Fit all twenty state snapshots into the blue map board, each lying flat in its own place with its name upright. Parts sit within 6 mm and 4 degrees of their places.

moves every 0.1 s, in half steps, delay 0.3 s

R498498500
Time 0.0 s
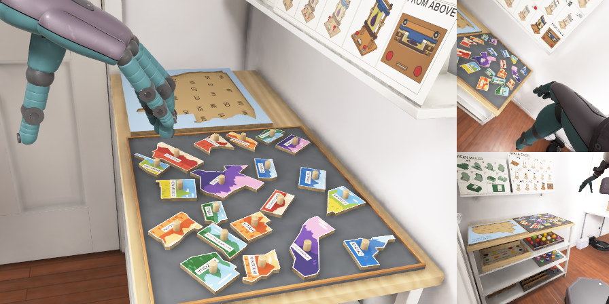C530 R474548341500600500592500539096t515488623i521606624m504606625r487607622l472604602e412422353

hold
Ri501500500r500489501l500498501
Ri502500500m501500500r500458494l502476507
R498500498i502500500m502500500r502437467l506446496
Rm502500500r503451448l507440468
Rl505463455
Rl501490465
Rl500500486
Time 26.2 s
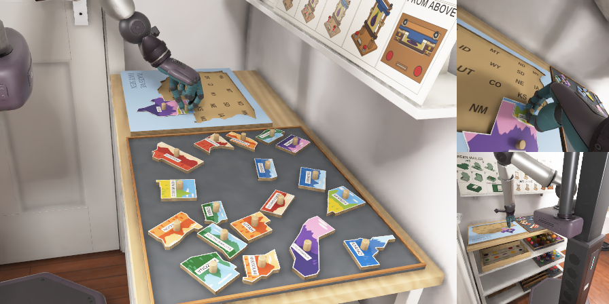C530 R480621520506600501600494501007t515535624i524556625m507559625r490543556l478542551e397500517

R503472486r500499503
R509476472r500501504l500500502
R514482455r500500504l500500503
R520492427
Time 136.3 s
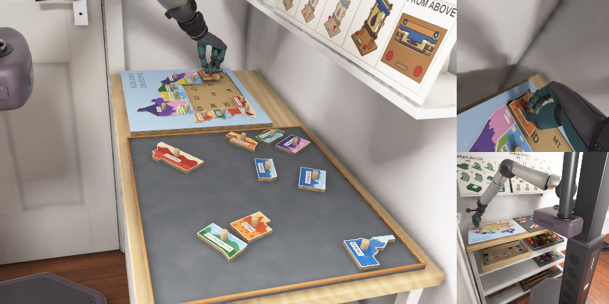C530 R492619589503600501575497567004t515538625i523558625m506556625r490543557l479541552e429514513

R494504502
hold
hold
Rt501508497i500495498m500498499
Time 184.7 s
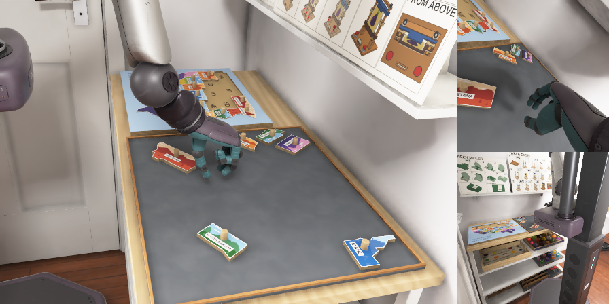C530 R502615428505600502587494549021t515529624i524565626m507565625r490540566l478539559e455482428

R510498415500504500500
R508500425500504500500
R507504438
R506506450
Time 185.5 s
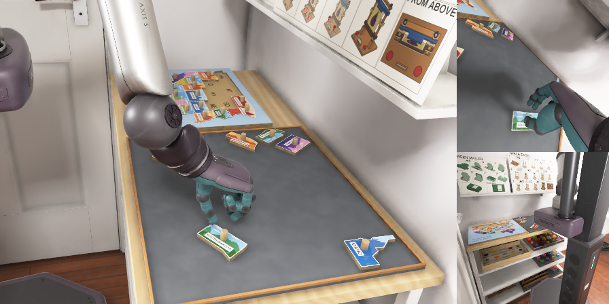C530 R507616396504600503589495544021t515529624i524565626m507565625r490540566l478539559e457489414

hold
hold
R498498500
hold
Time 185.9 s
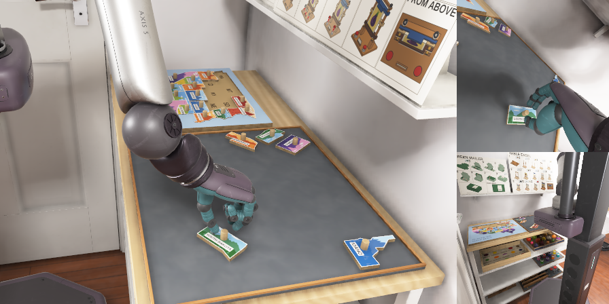C530 R507617393505600502590495544021t515529624i524565626m507565625r490540566l478539559e457491412

hold
hold
R496498502
hold
hold
R498498502
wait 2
R496510500t500505500i499494500m500495500
R496520500
R496524500t500505500i500493500m500495500
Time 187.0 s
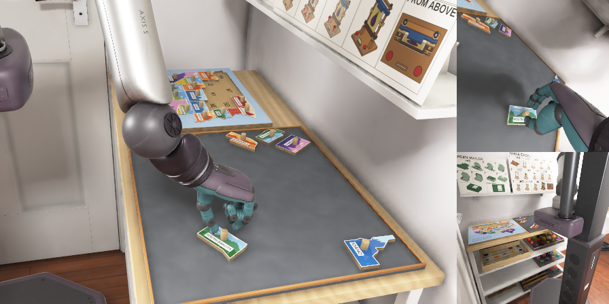C530 R507617393505600502590495544021t515529624i524565626m507565625r490540566l478539559e457491412

R498520500t500505500i500494500m500495500
Rt500504500i500494500m500495500
Rt500505500i500493499m500495500
Rt500503499i499497499m500499499
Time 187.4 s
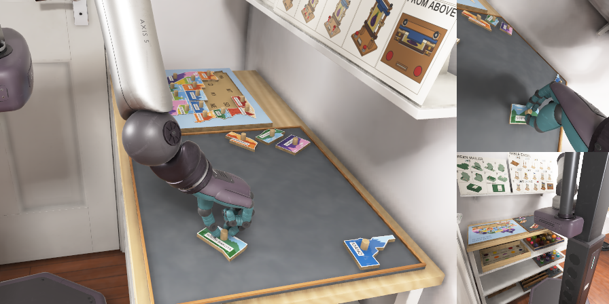C530 R507621393504600502590495544008t515535624i524557626m507558625r490540566l478539559e459493411

Rt501508497i499496498m499497498r500500498l501500498
Rt501511496m499496497r500500497
R498498500i499495498r500500497l501500497
R498486500t501510497i498494498m500495498r500500497
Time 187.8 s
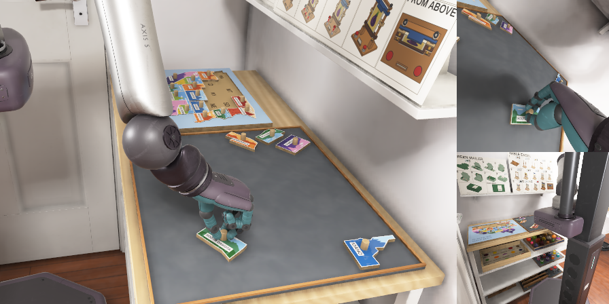C530 R507621393505600502590495544005t515536625i524554626m507557625r490540565l479539559e459494411

R498474502r500500497l501500498
R498462506r500500497l500500498
R497460512500502500500
R497468528500504500500r500501497l500500498
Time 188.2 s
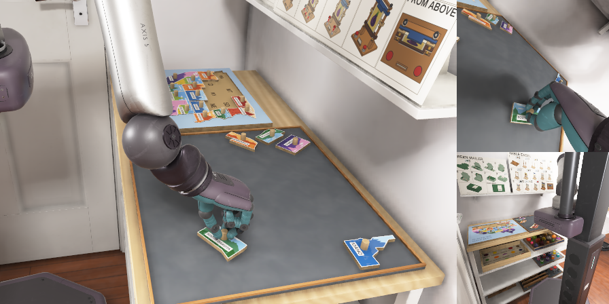C530 R507620393505600502590495544003t515537624i524554626m506556625r490540561l479539556e458493412

R498476546500506500500
R498486572500508500500l500501498
R497494594500510500500r499501498
R498498614500512500500
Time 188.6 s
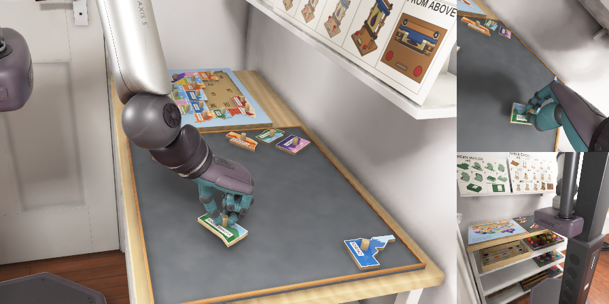C530 R507614397505600502591495542003t515537624i524554626m506556625r491541558l479539553e456487416

R498498624500514500500
R498498628500514500500t500510497r500502499l500501499
R496498628500514500500
R496498628500514500500
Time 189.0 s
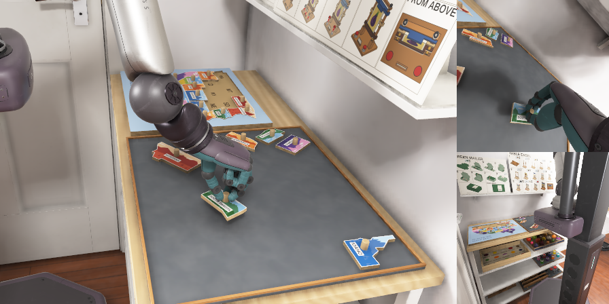C530 R507613415505600502593495536003t515537624i524554626m506556625r490541556l478540552e455483425

R496500628500516500500
R496500628500516500500
R498498628500516500500e482502627
R498498628500514500500
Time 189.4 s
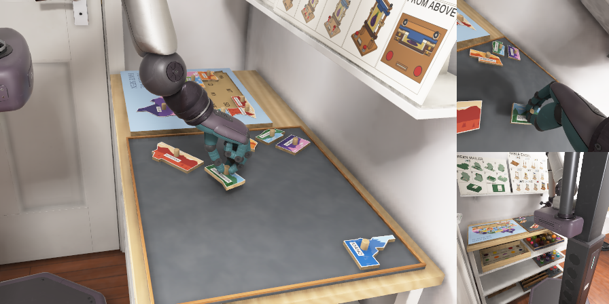C530 R507613438505600501596495527003t515537624i523554626m506556625r490543556l478541551e454480440

R498498628500514498500
R498498628500514498500
R498498628500516500500
R498498628500516500500
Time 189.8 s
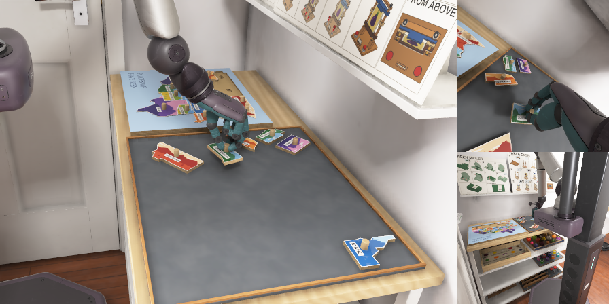C530 R507614461505600501598495518003t515537624i523554626m506556625r490543556l478541551e450481462

R498500628500516500500
R498500628500514500500
R498500628500514500500
R500498628500514498500
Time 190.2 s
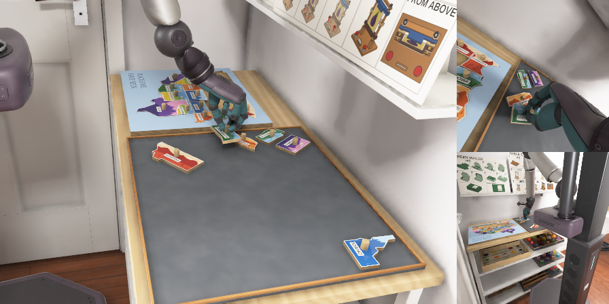C530 R507614483505600500599495509003t515537624i523554626m506556625r490543556l478541551e440484484

R498498628500516498500
R498496622500514498500
R498496614500512500500
R499498600500512500500
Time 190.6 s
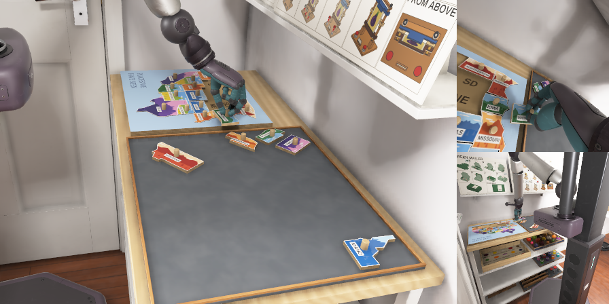C530 R507614506505600500600495500003t515537624i523554626m506556625r490543556l478541551e424493505

R498498590500510500500
R498500578500510498500
R499502568500508498500
R499506556
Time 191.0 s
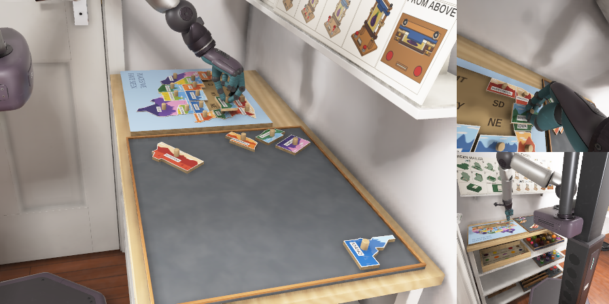C530 R507614525505600499600495492003t515537624i523554626m506556625r490543556l478541551e410506517

R500510544502506500500
R500514532
R501516520
R499512512
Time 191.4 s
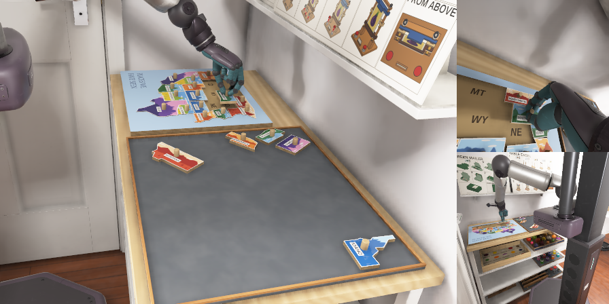C530 R507615536505600499599495488003t515537624i523554626m506556625r490543556l478541551e404515522

R498508504
hold
R500500498
hold
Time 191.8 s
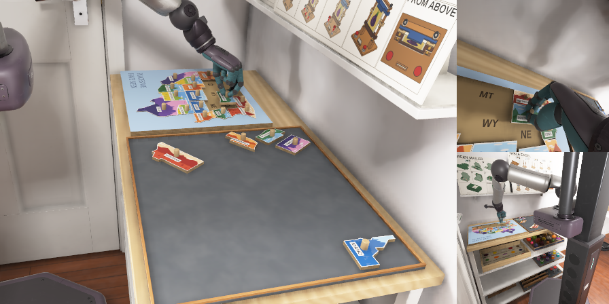C530 R507617539505600499599495487003t515537624i523554626m506556625r490543556l478541551e404519523

hold
hold
hold
R500498494
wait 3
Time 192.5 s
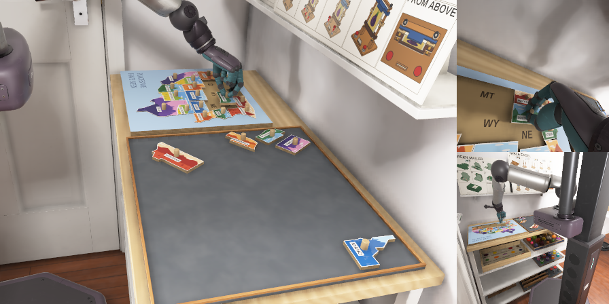C530 R507618539505600499599495487003t515537624i523554626m506556625r490543556l478541551e404519523

R500502498500498498500
R500506498500494498500
R500512498
R500514498
R502512496
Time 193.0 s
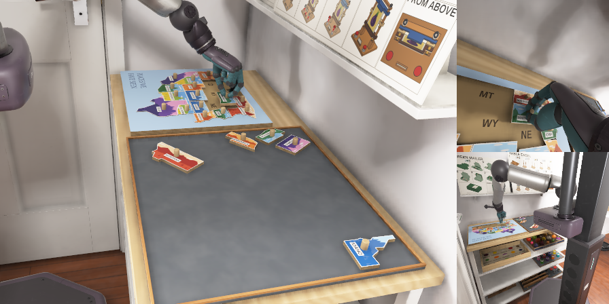C530 R507618539506600499599494488003t515537624i523554626m506556625r490543556l478541551e405519523

R504508492
R505504490
R504504492
hold
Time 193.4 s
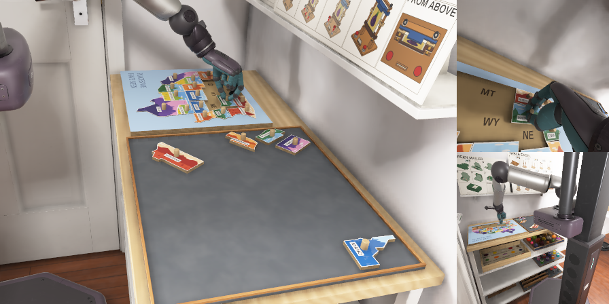C530 R508620539506600499599494490003t515537624i523554626m506556625r490543556l478541551e406520523

hold
hold
R500498498t501505499i500498499m500497499
Rt501500500i500499500m500499500
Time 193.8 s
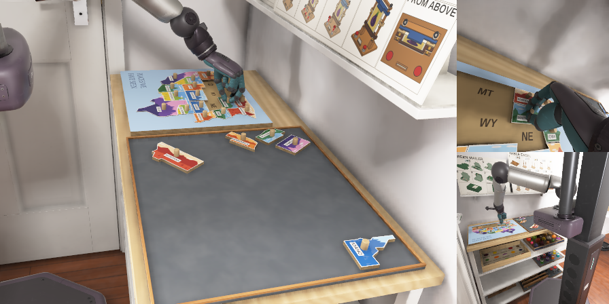C530 R508621538506600499599494490004t515536624i524554626m506557625r490543556l478541551e406520523

R500496498t500498500i500502500m500502500
R498494498t500496500i500504500m500504500
R498488498t500493500i500512500m500508500r500499502l500499501
R498480496t500493500i500511500m500507500r500497503l501497503
R500474494500498500500t500497500i500506500m500504500r500499505l501498505
R502474490500494500500r500499503
R503478480500490500500i500499500m500499500r500501505
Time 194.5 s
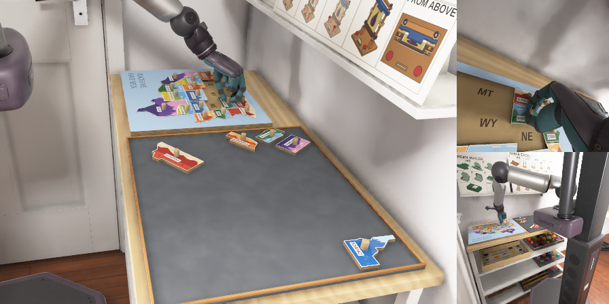C530 R508620538506600499599494490013t515532625i524559626m506561625r490543556l478541551e406520523

R506484464500484500500l500500502
R509490445500476500500
R511496429500468500500r500500502l500500502
R512498417500462500500
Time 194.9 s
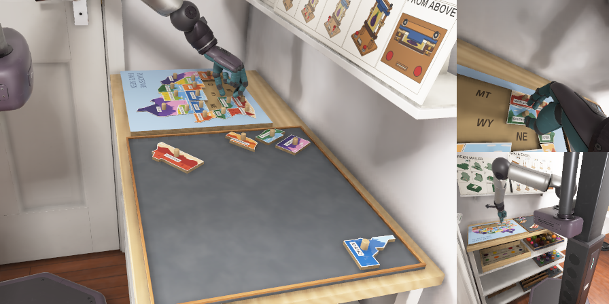C530 R509616536506600499600494494021t515529625i524565626m506565625r490541562l479539556e408513520

R514498411500458502500r500499501l501500502
R514496409502456502500r500499501
R514496409502454500500
R514496411502454500500
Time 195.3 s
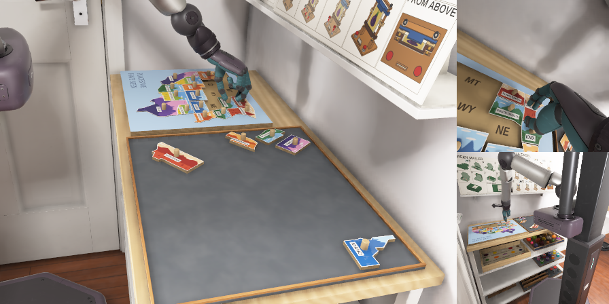C530 R511616524506600500599494513020t515529625i524565626m506564625r490541565l478539558e427497506

R514496411502454500500e606472327
R514496413502458502500e587486325
R512498417502460502500e574498326
R510498425500464502500e558508331
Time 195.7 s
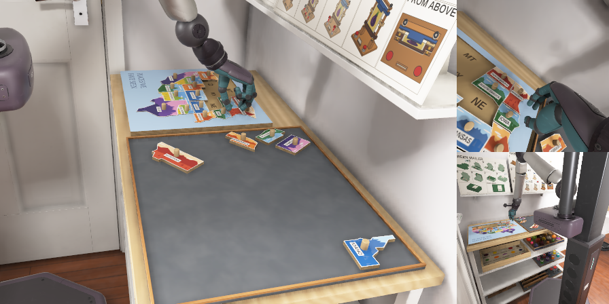C530 R513616510505600501593495536020t515529625i524565626m506564625r490541566l479539560e444489484

R511498431500468502500
R509500439500472500500
R507502446500476500500
R504506456500480500500
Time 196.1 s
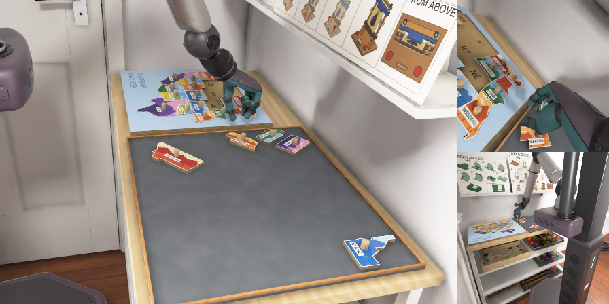C530 R515615495504600503580495560020t515529625i524565626m506564625r490541566l479539560e459487448

R504506464502484502500
R505508474502488502500
R503508480502492500500
hold
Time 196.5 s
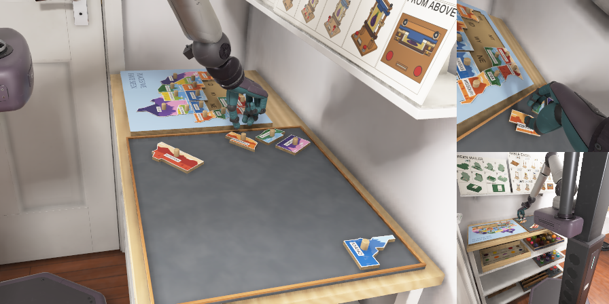C530 R517616486504600503570495571020t515529625i524565626m506564625r490541566l479539560e463493426

R498502496500498500500
R498500500
hold
hold
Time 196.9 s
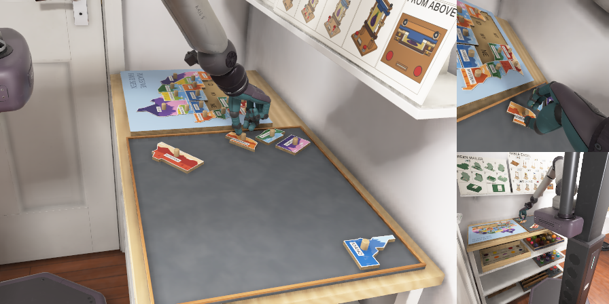C530 R517617483503600504567495574020t515529625i524565626m506564625r490541566l479539560e463498417

hold
hold
R498500502
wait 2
R498498500
